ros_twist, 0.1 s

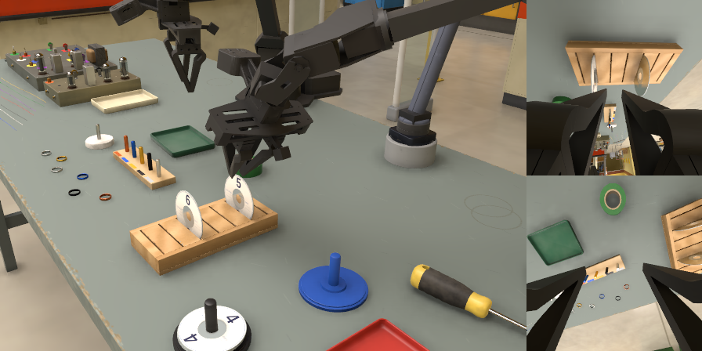R 428 -119 189, 2 0 -100, 17 99 0, 66. L 437 119 123, 20 -46 -87, 97 19 13, 17. Camera 708 737 444, -40 -80 -44, -89 45 0

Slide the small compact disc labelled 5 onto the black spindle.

right_twist: {linear: {x: 0.000, y: 0.000, z: 0.000}, angular: {x: 0.00, y: 0.00, z: 0.00}}
right_gripper: {position: 0.066}
left_twist: {linear: {x: -0.061, y: -0.113, z: -0.012}, angular: {x: -0.14, y: 0.40, z: -0.04}}
left_gripper: {position: 0.017}
